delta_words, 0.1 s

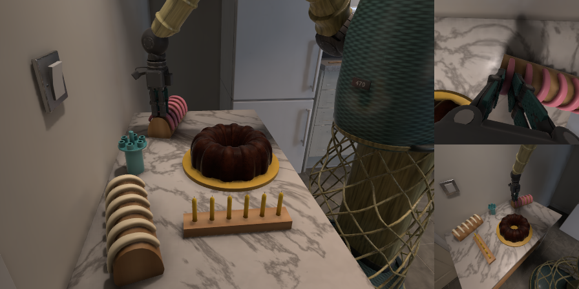R -197 359 956, -1 100 0, 14 0 99, 18. Base. Camera 462, 1 46 89, 100 -2 0

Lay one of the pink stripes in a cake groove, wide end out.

R right 1 up 22 close 4 B500500500
